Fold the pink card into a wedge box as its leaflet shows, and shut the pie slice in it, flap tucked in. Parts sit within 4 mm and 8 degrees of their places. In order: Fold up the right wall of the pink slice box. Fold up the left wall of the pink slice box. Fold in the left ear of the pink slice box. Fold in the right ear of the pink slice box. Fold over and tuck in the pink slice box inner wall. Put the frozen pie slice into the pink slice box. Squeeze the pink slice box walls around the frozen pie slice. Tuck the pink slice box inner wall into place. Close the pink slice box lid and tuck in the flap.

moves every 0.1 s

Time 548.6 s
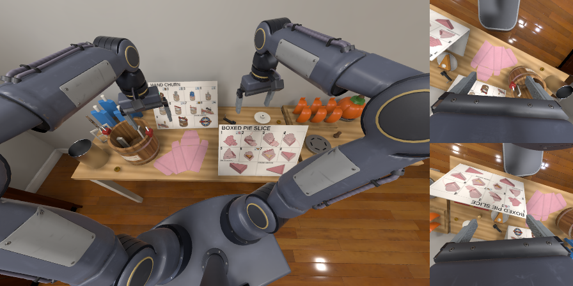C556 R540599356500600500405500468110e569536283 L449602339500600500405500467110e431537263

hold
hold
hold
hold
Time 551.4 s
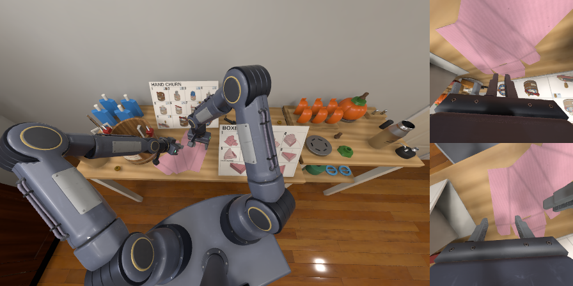C556 R484679360496600501404496528060e524557328 L456679364540577549421502561014e404571294

R504534500 L499527513507508498500
R503519500 L500514506504505499500
L500504502
hold
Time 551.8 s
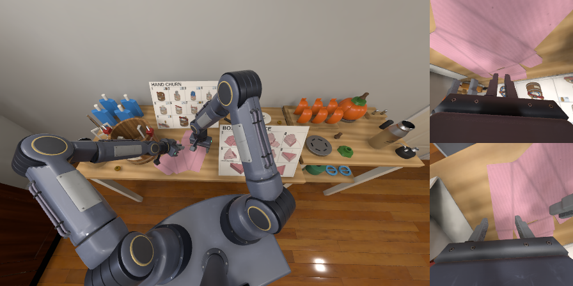C556 R485686361496600501404496528060e520562332 L456685367544574550425500566014e396584296

hold
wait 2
L501499498
R500498499 L502499498
hold
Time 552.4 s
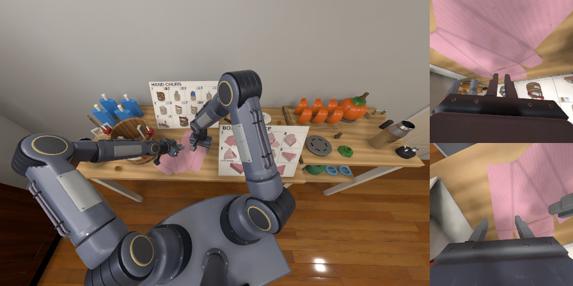C556 R485686361496600501404496528060e520562331 L456685367544574550425500566014e397584296

hold
hold
R500507499 L502512501
R499515500 L503525503
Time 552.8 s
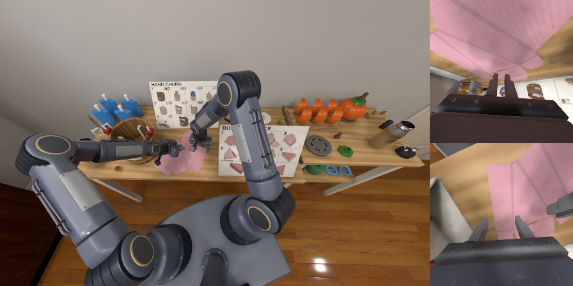C556 R485687361496600501404496528060e520562332 L457688367544574550425500566014e397585297

R499520501 L504527504
R499520500 L503519503
R499517499 L502512501
R499516499 L502510500
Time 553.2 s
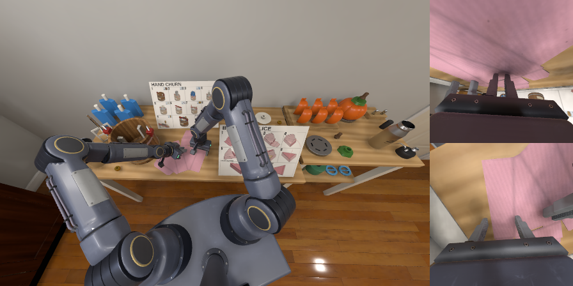C556 R484696361496600501404496528060e516568335 L458696369544574550425500566014e398592301

R499511500 L501507500
R498508501
R493503502
R489503504
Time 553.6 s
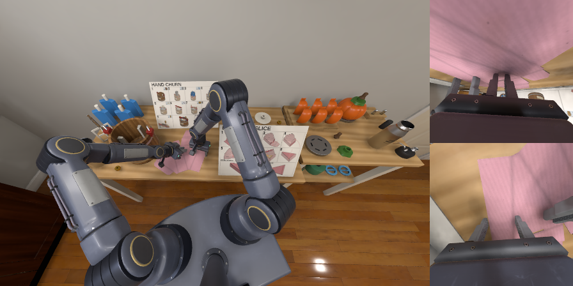C556 R483698362497600501404497529061e514571337 L458696369544574551425500566014e397593302

R489503503
R490503503
R491503502 L502506499499500500500
hold
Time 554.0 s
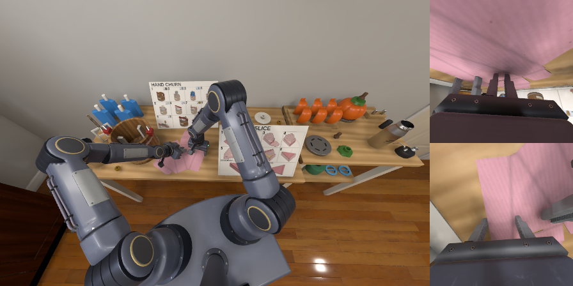C556 R481698363498600501404498529061e513572337 L457696370544574551424499565013e397593302

R494502501
R495501501
R495500500
R495499500
R495497500500500500500
R495496500500500498500
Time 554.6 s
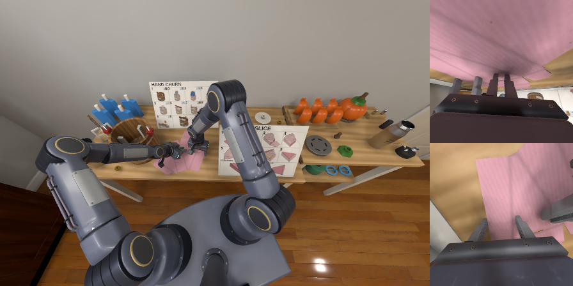C556 R481697362499600500404499529062e513571336 L457696369544574551424500565013e397593302

R495496500499499496500
R495495501499499495500
R495494501499500495500
R495492501499500495500
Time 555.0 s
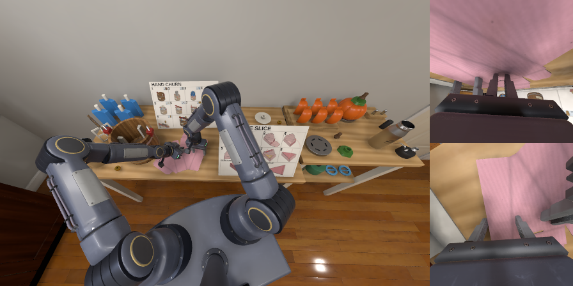C556 R481696362508600498404508528062e509572335 L457696369544574551424499565013e398593302

R494491501
R492490501500500500500
R491489502
R492489502502500502500
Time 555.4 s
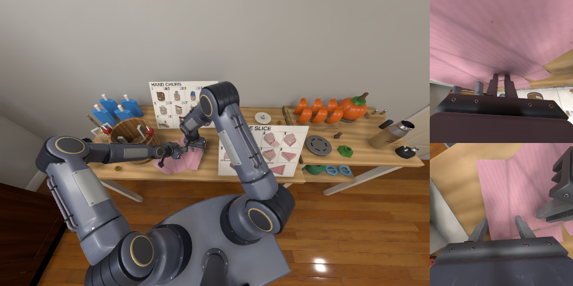C556 R480692363511599497405511528062e508571333 L457696369544574551424499565013e398593302

R501493499507500507500
R514499495512500512500
R518508494513500515500
R512514496512500516500
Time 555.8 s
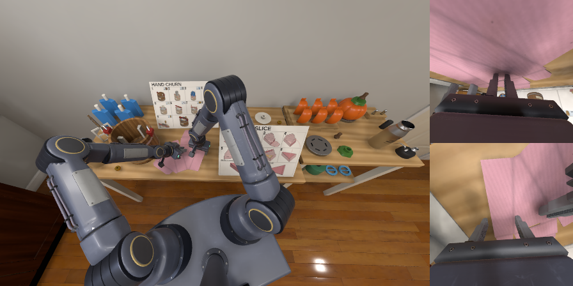C556 R484694361494599512405491528060e511565330 L457696369544574551424499565013e398593302

R501510500513501515500
R492500502515502513500
R488491502517503511500
R491488502517504510500
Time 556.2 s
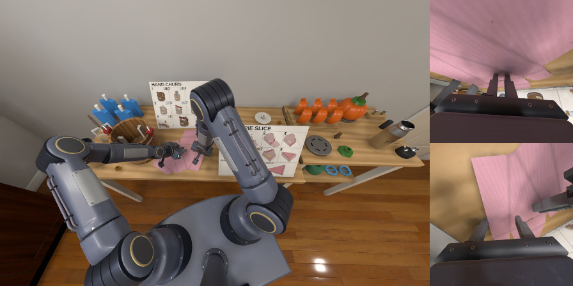C556 R482694362478592534409469527061e503564324 L457696369544574551424499565013e398593302

R493482503515505510500
R490479504513504511500e480497475
R486480505508502510500e492495485
R484483505504501508483e501494494
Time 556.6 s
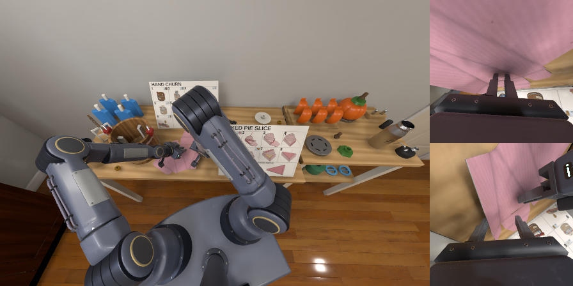C556 R479687363470583548415454525061e494563314 L457696370544574551424499565013e398593302

R484488504502500505500
R486495503501500503469
R488501503
R489504503500500500486
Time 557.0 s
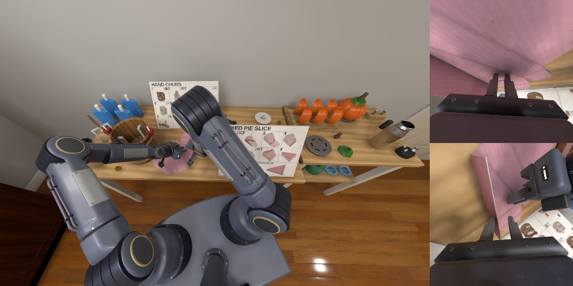C556 R472684365466580549417450525026e494562313 L457696369544574551424499565013e398593302

R490506503
R490507503
hold
R498500500
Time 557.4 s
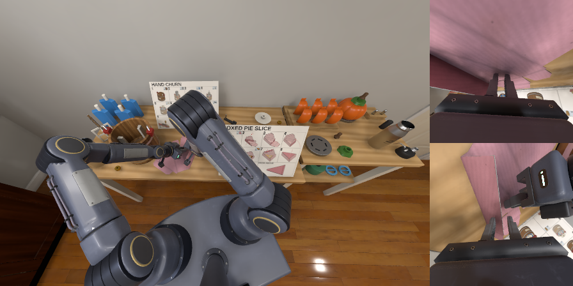C556 R469687366467580549417450525026e491565313 L458696369544574551424500565013e398593302

R503492499
R505485499
R507480498
R507480498
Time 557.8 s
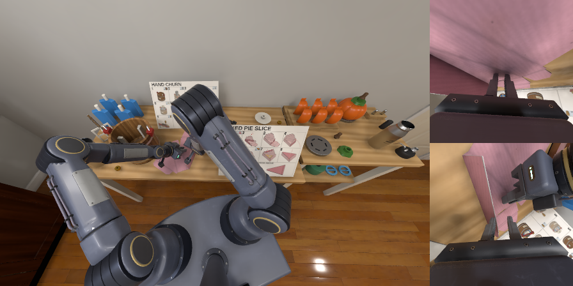C556 R470680365466580549417450524026e495560312 L457696369544574551424499565013e398593302

R505487498
R503495500
hold
hold
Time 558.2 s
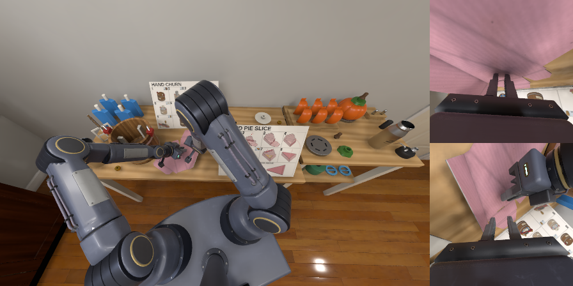C556 R471678365466580549417450525026e498557311 L457696369544574551424500565013e398593302

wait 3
R502500499
hold
hold
R501500500
hold
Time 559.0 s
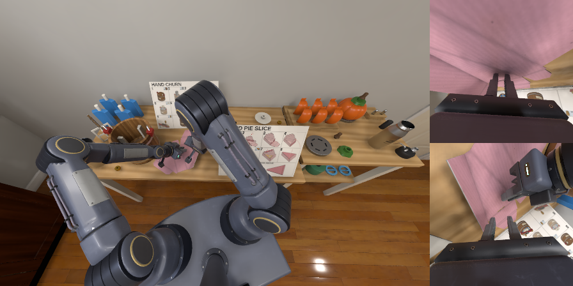C556 R472678365466580549417450525026e498557311 L457696369544574551424499565013e398593302

R501499500499500500500 L504505497499502500500
R502498501496499500500 L507504497499504500500
R503497501494498499500 L511504495499507500500
R505496502492498499500 L516504494499510501500
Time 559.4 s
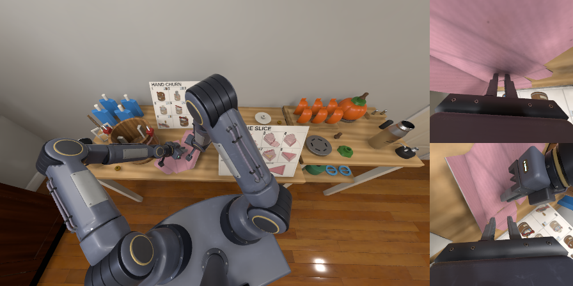C556 R472678365467584543416453526026e503556314 L460696369547574549429499570013e396595301

R505495502490498499497 L518504493499512501500
R506495503490498498497 L518504492499512500500
R505495503490498498500 L517504492499512500500
R504495502490498498500 L517504491499512500500
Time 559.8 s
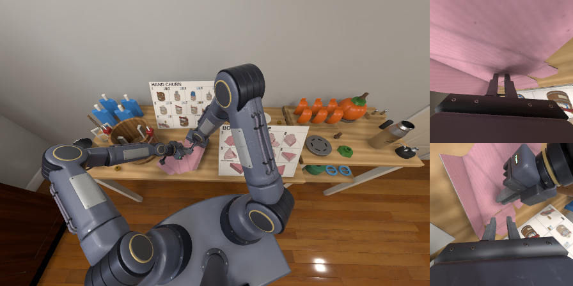C556 R474676367468590530414459530023e518554323 L466696367554574540441499581013e393601300

R505494502490498499500 L517504492499511500500
R505495502490498499500 L514504493499509500500
R505496502490498498500 L510504495499506500500
R505496503490498498500
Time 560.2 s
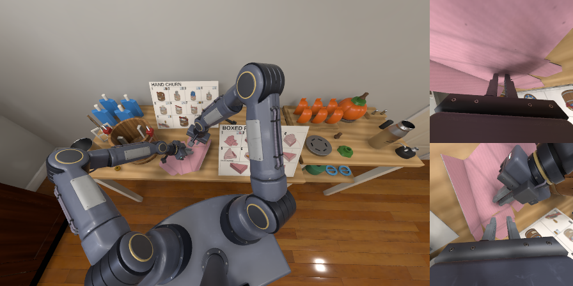C556 R476674368470594516412466533023e532557330 L469696365558574534450499587014e391606299

R506497502490498499497 L504500497
R506498502490498499500e520514515 L503493497
R506500502490498498500 L501483499499499501503
R507501503490498498500 L498472501497496502500
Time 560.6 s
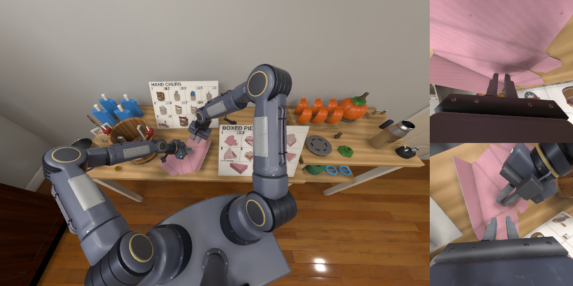C556 R478673369471596501410473535020e540561335 L470691364557575533449500586014e392603299

R508503503490498498500 L496474502494491503508
R508504504490498499500 L495485503491488504500
R508506504491498499500 L494496505490486504513
R509507505491498498500 L493499506490485505500
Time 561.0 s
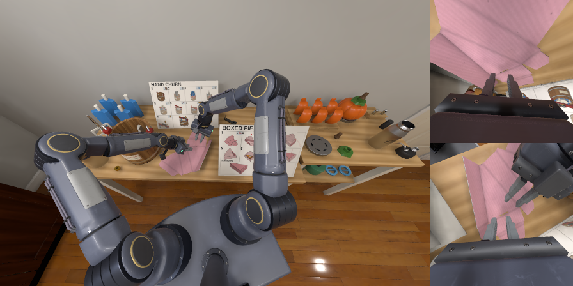C556 R481676371474596487409480536020e543568340 L467686366547582533434507575027e400588301

R510508504490498498497 L493499505490485505505
R510509504490498498500 L493499504490486505500
R510510504490498498500 L492500504490486505504
R510510505491498498500 L493499505491486505500
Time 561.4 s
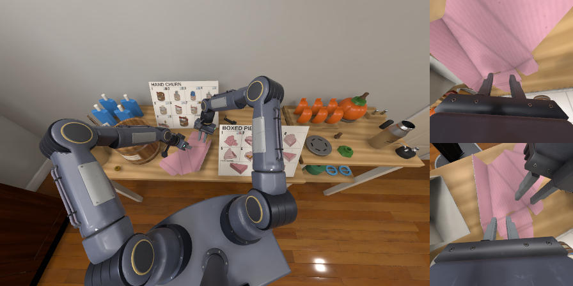C556 R485680373477593472407488536018e543576345 L464686369534590529420512558036e411580305

R511510505491498498500 L493499505491485505505
R510510505490498498500 L493499505490485506500
R510510505490498498500 L493499505490485506505
R510510505490498498500 L493500504490486505500
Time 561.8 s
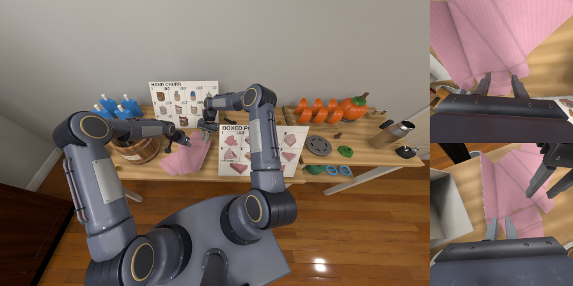C556 R490684376480589458406495534017e542585350 L461686371521595522408512538046e422575307

R509509504491498499497 L493500504490486505505
R507507503493498499500 L493499505490485505500
R506504501495499499500 L493499505490485505505
L492500504490486505500
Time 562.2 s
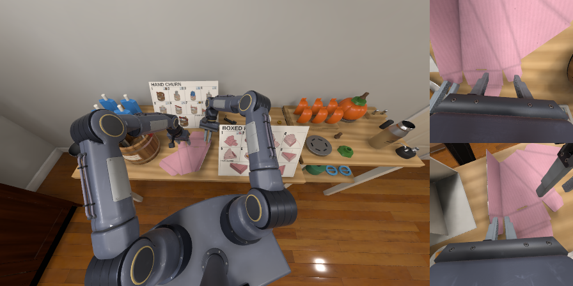C556 R492687377482584449405500532014e541594352 L458686373511599511402509516056e430576310

R501500499 L492499504490486505504
L493499505491485505500
L494499504493488504500
hold
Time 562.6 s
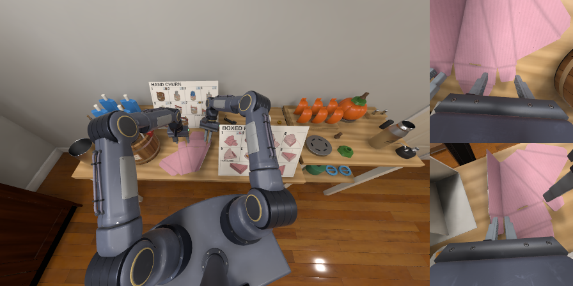C556 R493687377482585450405500532014e541594352 L455686375504600500400504497060e436580314

hold
hold
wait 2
R499499499
R498499499
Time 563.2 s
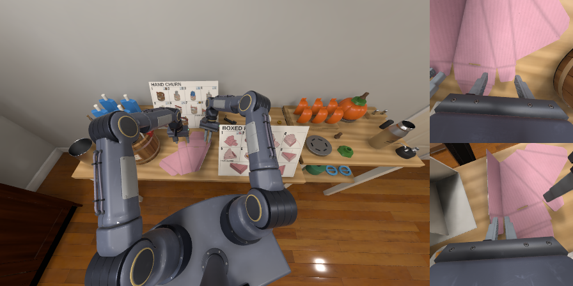C556 R492687377482585450405500533014e541594352 L455686375504600500400504498060e436581314

hold
hold
hold
R492508505505500498500 L503509492500496501500
R485515511509500497500 L507519486500492502500
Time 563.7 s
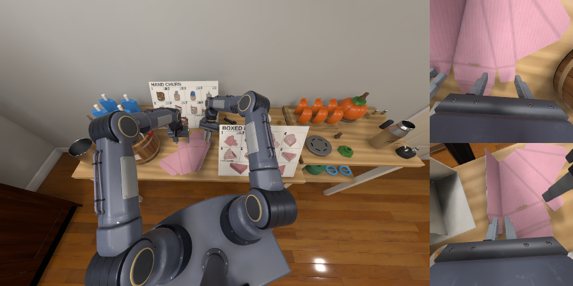C556 R491688378483586452405500533014e539594352 L456687375503600501400503495060e436581314

R483518511510500497500 L509523484499491503500
R488517509508501497500 L507520486499492503500
R493516504 L505518490
R498513501 L502513496
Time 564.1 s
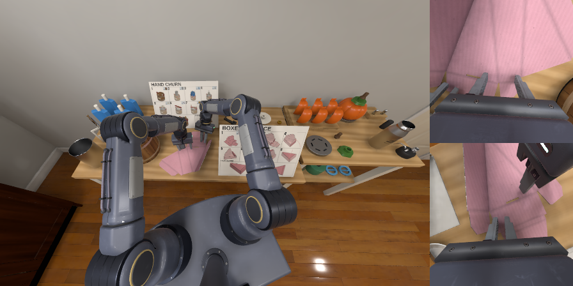C556 R486695382486591461406500533014e533598352 L459696369500600500401500485060e442583316

R502507498 L501507499501501500500
R504504496499500501500 L502502500501504500500
R507503492497500501500 L504502501500509500500
R511503488495500501500 L506503501499512500500e495509503
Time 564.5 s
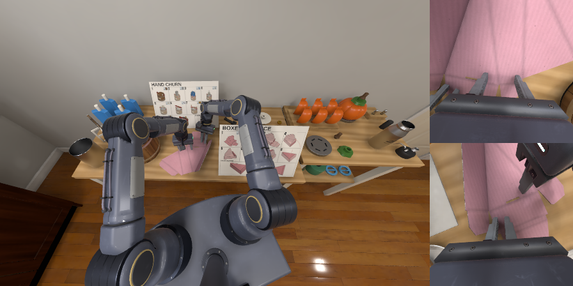C556 R487696382485590460406499533013e534599353 L460697370500600500400500490059e442584316

R513503485494500501500 L507502501500514500500e497508503
R513504483494500501500 L507502501500515500500e498508503
R513503483494500501500 L507502501500515500500e500506502
R511503483494500501500 L507502500500514500500
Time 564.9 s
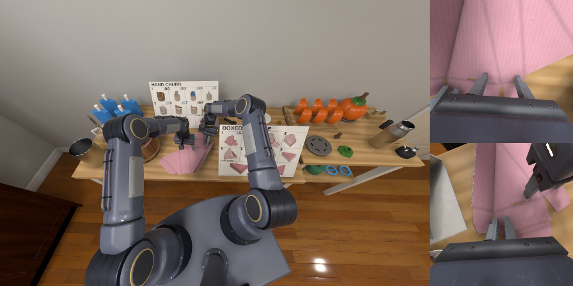C556 R491696377483587454406499534013e539598353 L462697371500600500401500510059e441586317

R508503488496500501500 L505502499500509500500
hold
R502504495 L501496498
L499490499
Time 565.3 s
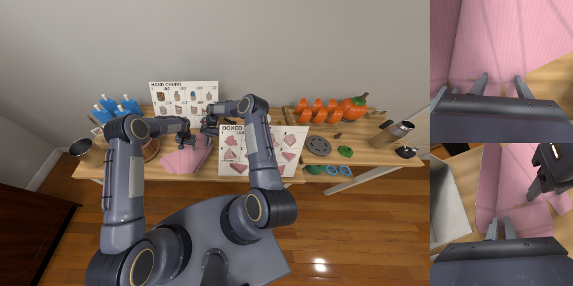C556 R492696375482586452406499534013e541598353 L463697371500600500402500518060e441586317

L494484505500496499500
L487483509500492498500
L483483512500490497500
L484485511500490497500
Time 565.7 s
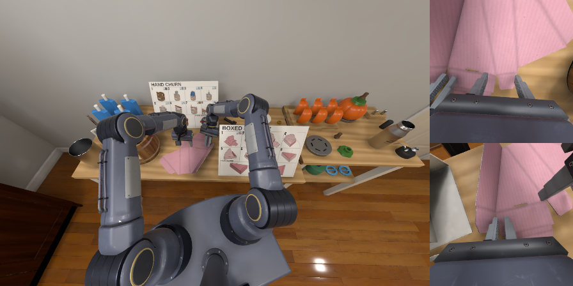C556 R492696375482585452406499534013e541598353 L459691374502600500400502509060e437584316

L490490507500493498500
L496495502
hold
L500499499
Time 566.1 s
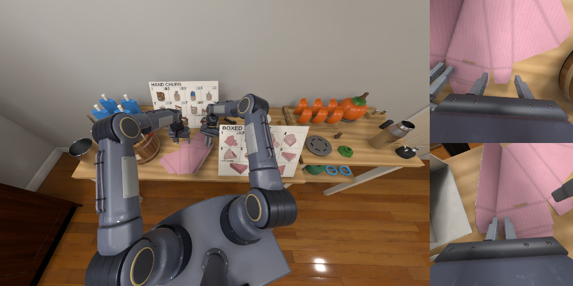C556 R492696375482586452406499534013e541598353 L456688376504600500400504503060e436583315

R501502496
R501498497 L499505497500496500500
R500494499 L498510495500491500500
R496495505500501500500 L497512494500489500500
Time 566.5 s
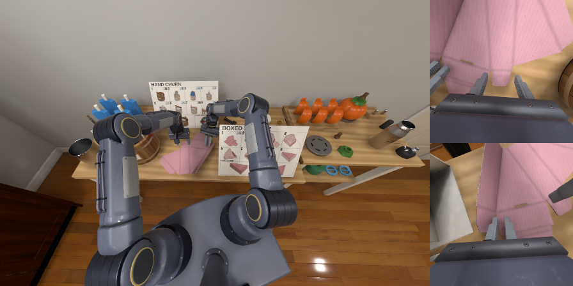C556 R492695375482585451406500534014e541597353 L456691375504600500400504494060e436584315

R492499509500502500500 L497511494500490500500
R494506506 L498514496500494501500
R498509502 L500515498
R500507500 L502512499
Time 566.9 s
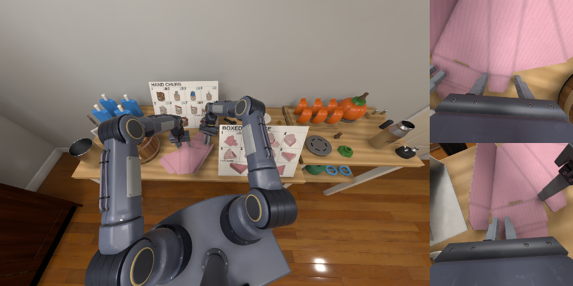C556 R490696378481585451406500535014e538601354 L455697374503600500401503487060e437586317

L503508499
L507504500
L511503501500500499500
L511503501
